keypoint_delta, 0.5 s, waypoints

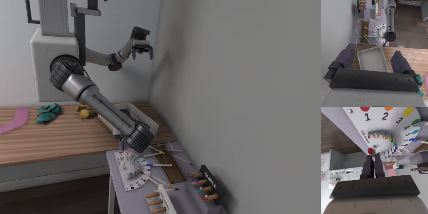R -99 727 912, 17 82 -54, 95 1 32, 7. L -60 308 1253, 26 60 -75, -95 4 -30, 94. Base. Camera 1614, 6 45 89, 99 -14 0

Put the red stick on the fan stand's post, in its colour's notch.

R498510512502502503490501498 L500501499500499500500499500 B500500500
